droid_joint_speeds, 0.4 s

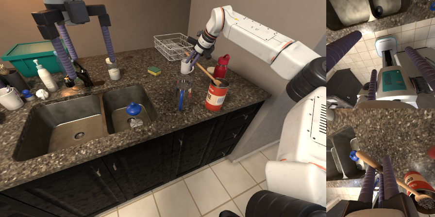R joints 122 59 70 72 84 89 -45, 747 -455 1133, 42 20 -89, 49 -87 3, 20. L joints 156 7 47 74 16 -115 79, 545 15 1302, 0 0 -100, 0 -100 0, 116. Torso joints 703. Camera 133 -35 1467, 68 -28 -68, -39 -92 0

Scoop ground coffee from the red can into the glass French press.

[-0.04, -0.32, -0.12, -0.35, -0.03, 0.24, -0.16, 1.00, 0.00, 0.00, 0.00, 0.00, 0.00, 0.00, 0.00, 0.00, 0.000]
